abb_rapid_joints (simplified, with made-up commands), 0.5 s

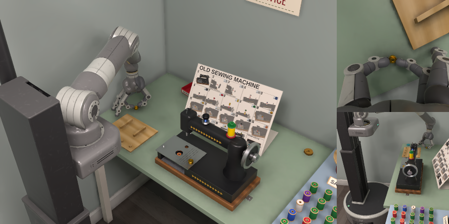R joints -22 81 23 58 -50 65 -118, 610 347 15, -8 -12 -99, -86 50 1, 14, tips 0 -20 158, 30 104 172, 0 18 160, -30 110 169. Torso joints 863. Base. Camera -517 -943 1321, 57 54 -62, 67 -74 -2
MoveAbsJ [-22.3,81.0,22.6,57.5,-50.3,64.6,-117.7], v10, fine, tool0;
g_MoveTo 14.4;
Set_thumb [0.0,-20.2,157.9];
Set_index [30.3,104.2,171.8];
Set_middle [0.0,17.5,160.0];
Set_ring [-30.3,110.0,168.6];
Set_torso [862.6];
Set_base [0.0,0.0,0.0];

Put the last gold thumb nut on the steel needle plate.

MoveAbsJ [-22.4,80.0,22.4,58.3,-50.4,64.8,-117.4], v20, fine, tool0;
g_MoveTo 0.0;
Set_thumb [0.0,-17.6,156.7];
Set_index [30.3,102.9,172.0];
Set_middle [0.0,13.9,158.6];
Set_ring [-30.3,102.6,172.7];
Set_base [0.1,0.0,0.0];
